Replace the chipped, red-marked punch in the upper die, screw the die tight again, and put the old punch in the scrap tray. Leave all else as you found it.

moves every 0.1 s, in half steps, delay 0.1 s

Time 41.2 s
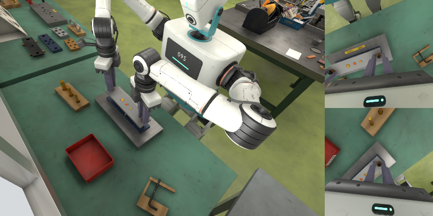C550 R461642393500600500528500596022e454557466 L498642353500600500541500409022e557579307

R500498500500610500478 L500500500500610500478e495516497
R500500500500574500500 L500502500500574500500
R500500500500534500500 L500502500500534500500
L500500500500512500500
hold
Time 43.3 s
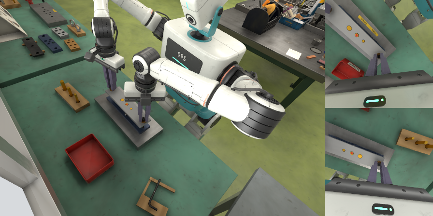C550 R461642394500600501412500548012e449566467 L498642353500600500598500520012e559572309

R499500498498382500500e487522501 L500500500500384500500e509470513
R499500498498384500500 L500500500500382500500
R500500498498384500500 L500500500500382500500
R500500498500384500500e490522498 L500500500500384500500e508468518
R500500498500384500500 L500500500500384500500
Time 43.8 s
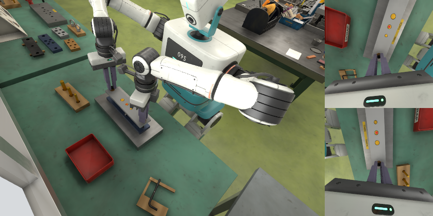C550 R461642394500600500419500442012e445573467 L498642353500600500524500597012e561565313

R500500498498382500500 L500500500500384500500
R500500498498382500500e492520498 L500500500500384500500
R500500498500384500500 L500500500500384500500
R500500498500384500500e495516497 L500500500498384500500e506460534
R500500498500382500500 L500500500498382500500
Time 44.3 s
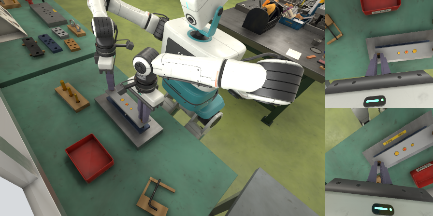C550 R461642393500600500517500401012e442578466 L498642353500600501424499565012e563556319

R500500498500382500500 L500500500500382500500
R500500498500384500500e495516497 L500500500500384500500
R500500500500390500510 L500500500500392500510
R500500500500426500500 L500500500500428500500
R500500500500474500500 Le498500501
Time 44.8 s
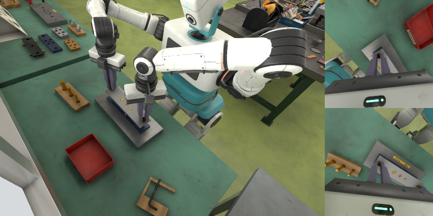C550 R461642393500600500594500466012e441583465 L498642353499600500406500466012e564546329

R500500500500538500500 L500500500498538500500e497524470
R500500500500592500500e505482503 L500500500500592500500
R500500500500614500500 L500500500500614500500
R500500500500616500500 L500500500500616500500
R502502500500616500500e507480504 L500500500500616500500
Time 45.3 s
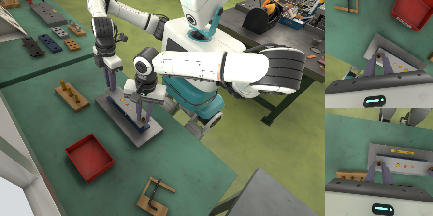C550 R461641393500600500557500418022e441581466 L498642353500600500404500526023e563552322

R500500500500616500500 L500500498500616500500e494532474
R500500500500618500500 L500500500500616500500
R500500500498618500500 L500500500500616500500
R500500500498616500500e509480504 L500502500500616500500e494530482
R500500500500616500500 L500502500500618500500
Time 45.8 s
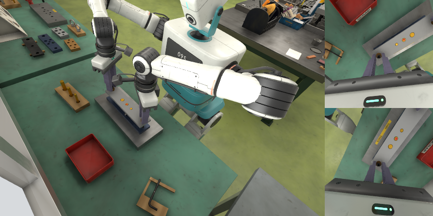C550 R461642393500600500451500413022e443576466 L498642353500600500481500598023e561562314

R500500500500616500500 L500500500500618500500
R500500500500618500500e512476503 L500500500500616500500e493526486
R500500500500618500500 L500500500500616500500
R500500500500616500500 L500500500500616500500
R500500500498616500500e514474502 L500502500500616500500e492524490
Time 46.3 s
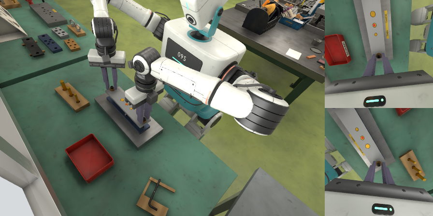C550 R461642393500600500400500506022e446570467 L498642353500600500580500560023e560570310

R500500500500616500500 L500502500500616500500
R500500500500616500500 L500500500500616500500
R500500500500616500500e519472499 L500500500500616498500e497512497
R500500500500616500500 L500500500500618500500
R500498500500618502500 L502500500498618500500e495516495
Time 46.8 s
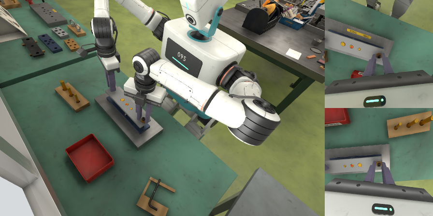C550 R461642393500600500461500592022e450563467 L498642353500600500589500454023e558576308

R500500500500618500500 L500502500498616500500
R502500500500616500500 L500500500500616500500
R500500500500616500500e529466493 L500500500500616500500e495518495
R500500500500608500478 L500500500500610500478
R500500500500574500500 L500500500500574500500
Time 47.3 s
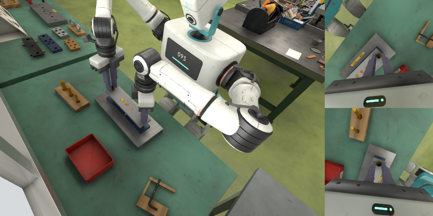C550 R461642393500600500566500575022e457554466 L498642353500600500498500400023e557582306

R500500500500534500500 L500502500500534500500
R500500500500510500500 L500500500500512500500
R500500500500502500500
hold
hold
hold
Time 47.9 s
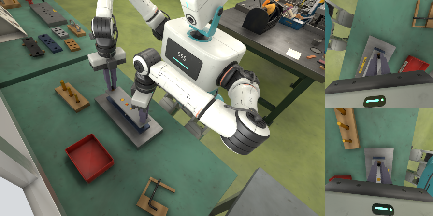C550 R461642393500600500583500556012e459551465 L498642353500600500473500404012e556584306

hold
R500500500500450500500 L500500500500450500500
R500500500500400500500 L500500500500400500500e505478505
R500500500500384500500 L500500500500384500500
R498500500500384500500 L500500500500384500500
R498500500500384500500e478528505 L500500500500384500500e506474510
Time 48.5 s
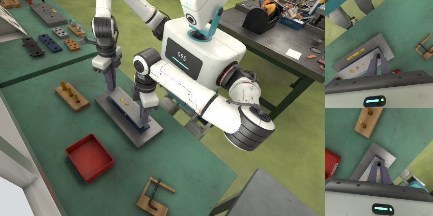C550 R461642393500600500526500597012e455556466 L498642353500600500542500409012e557580306

R499500498500384500500 L500500500500384500500
R499500498500384500500 L500500500500382500500
R499500498500384500500 L500500500500382500500e506474510
R499500498498384500500e485524502 L500500500500384500500
R499500498498384500500 L500500500500384500500
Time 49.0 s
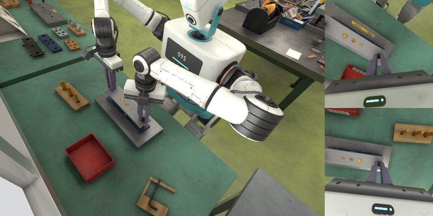C550 R461642393500600501425499566012e449565467 L498642353500600500600500498012e559574309

R500500498500382500500 L500500500500384500500
R500500498500382500500e488524499 L500500500500384500500e509472513
R500500498498384500500 L500500500500384500500
R500500498498384500500 L500500500500382500500
R500500498500384498500e490520498 L502500500500382500500e508468517
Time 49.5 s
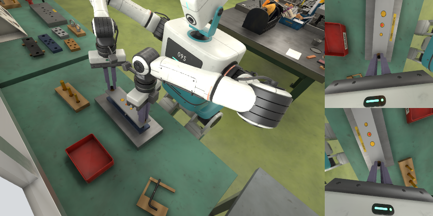C550 R461642393500600500408499461012e445572467 L498642353500600500545500589012e560566312

R500500498500384500500 L502500500500384500500
R500500498500382500500 L502500500500384500500
R500500498500382500500e495518497 L502500500500384500500e508466525
R500500498500384500500 L502500500500384500500
R500500498500384500500 L502500500500384500500
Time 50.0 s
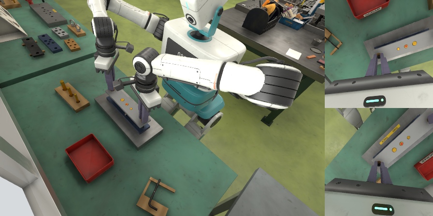C550 R461642393500600500495500400012e443577466 L498642353500600500440500580012e562558317

R500500498500382500500e494516499 L502500500500384500500
R500500498500382500500 L501500502500384500500e503462538
R500500498500384500500 L501500502500384500500
R500500498500390500510 L500500502500390500510
R500500498500426500500 L500500502500426498500
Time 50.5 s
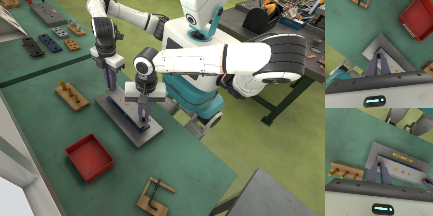C550 R461642393500600500587500451012e441582465 L498642353499600500402499481012e564548327

R500500498500474500500 L500500502500474500500e499502498
R500500500500538500500 L500500502500540500500
R500500500500592500500e505482505 L500500500500592500500
R500500500500614500500 L500500498500612500500
R500500500500616500500 L500500498500616500500
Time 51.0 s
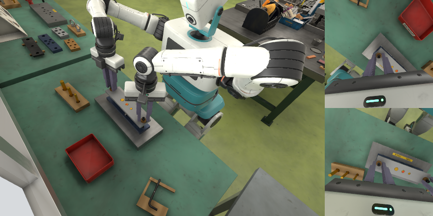C550 R461641393500600500574500433022e441582465 L498642353500600500400500504022e563550325

R500502500500616500500e507480506 L500500500500618500500
R500502500498618500500 L500500500500618500500
R502500500500618500500 L500500500500616500500
R502500500500616500500e507478504 L498500500500616500500
R500500500500616500500 L500500500500616500500
